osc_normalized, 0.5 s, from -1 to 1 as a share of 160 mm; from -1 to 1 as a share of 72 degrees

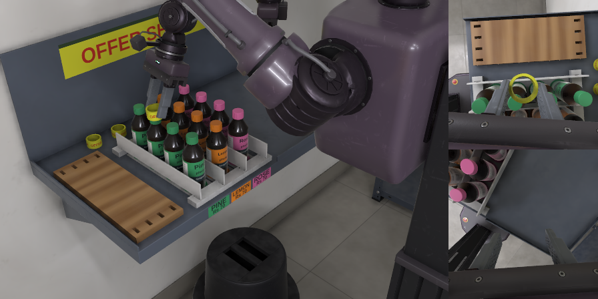R 453 -135 247, 0 0 -100, 61 -79 0, 64. L 500 190 190, 4 36 -93, 99 -15 -1, 39. Base. Camera -314 784 743, 59 -58 -56, -71 -70 -2

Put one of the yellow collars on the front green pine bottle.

[-0.002, -0.005, 0.000, 0.000, 0.000, 0.000, -0.16, -0.454, -0.201, -0.099, 0.060, -0.011, 0.268, 0.40, 0.000, 0.000, 0.000]
